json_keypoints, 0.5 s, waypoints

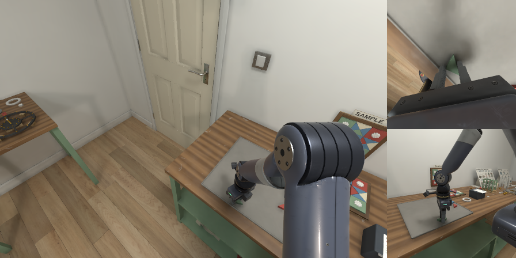R 375 274 27, 0 1 -100, 94 -33 0, 31. Base. Camera 4 208 771, 55 46 -70, 65 -76 0
{"arm": {"points": [375.3, 273.3, 147.0, 351.6, 282.4, 27.0, 399.2, 265.6, 26.9]}, "base": [0.0, 0.0, 0.000]}

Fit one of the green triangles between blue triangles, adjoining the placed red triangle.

{"arm": {"points": [375.7, 272.9, 158.5, 355.7, 280.4, 38.6, 395.6, 266.3, 38.5]}}
